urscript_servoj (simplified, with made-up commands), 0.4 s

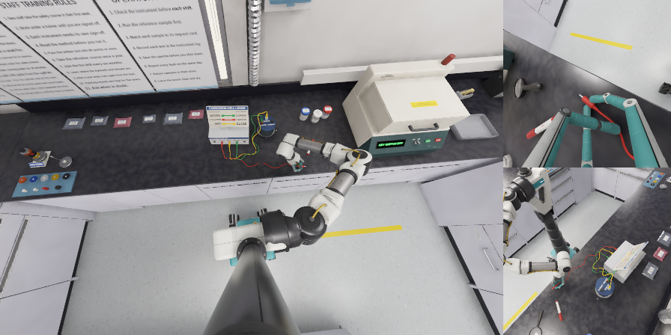R joints 74 58 -103 101 -124 96 149, 406 -430 14, -8 -56 -82, 12 81 -57, 39, tips 0 54 155, 10 6 198, -10 6 198. Torso joints 459. Base. Camera 34 -18 1108, 36 -5 -93, -16 -99 0
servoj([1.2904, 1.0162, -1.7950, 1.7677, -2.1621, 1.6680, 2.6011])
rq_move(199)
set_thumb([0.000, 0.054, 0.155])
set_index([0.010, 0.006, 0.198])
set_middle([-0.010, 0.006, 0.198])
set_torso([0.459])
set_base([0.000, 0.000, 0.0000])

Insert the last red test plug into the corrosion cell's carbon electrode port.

servoj([1.3810, 1.1167, -1.7528, 1.8365, -2.0626, 1.6511, 2.5589])
rq_move(220)
set_thumb([0.000, 0.054, 0.154])
set_index([0.001, 0.005, 0.195])
set_middle([-0.001, 0.006, 0.196])
